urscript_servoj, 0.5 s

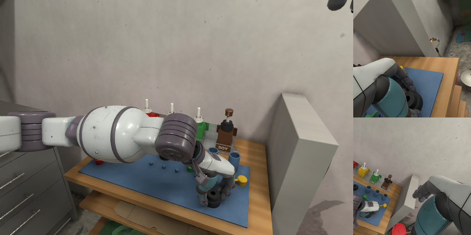R joints 131 70 -52 122 -88 108 -130, 520 -330 509, 0 0 -100, 100 0 0, 119, tips 21 -14 152, 30 130 154, 6 130 155. L joints 91 17 -78 106 40 -77 51, 655 -197 27, 0 0 -100, -83 56 0, 41, tips 21 -26 153, 30 -87 155, 6 -87 154. Torso joints 451. Camera 255 -270 472, 80 40 -44, 46 -89 2
servoj([2.2806, 1.2171, -0.9156, 2.1277, -1.5319, 1.8815, -2.2667]) # right
rq_move(0) # right
set_thumb([0.021, -0.014, 0.152]) # right
set_index([0.030, 0.130, 0.154]) # right
set_middle([0.006, 0.130, 0.155]) # right
servoj([1.5896, 0.2932, -1.3552, 1.8468, 0.6944, -1.3369, 0.8865]) # left
rq_move(167) # left
set_thumb([0.021, -0.026, 0.153]) # left
set_index([0.030, -0.087, 0.155]) # left
set_middle([0.006, -0.087, 0.154]) # left
set_torso([0.451])

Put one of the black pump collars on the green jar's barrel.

servoj([1.6341, 0.2895, -1.3335, 1.8552, 0.7236, -1.3938, 0.9319]) # left
rq_move(199) # left
set_thumb([0.023, -0.053, 0.147]) # left
set_index([0.030, -0.068, 0.150]) # left
set_middle([0.006, -0.078, 0.151]) # left
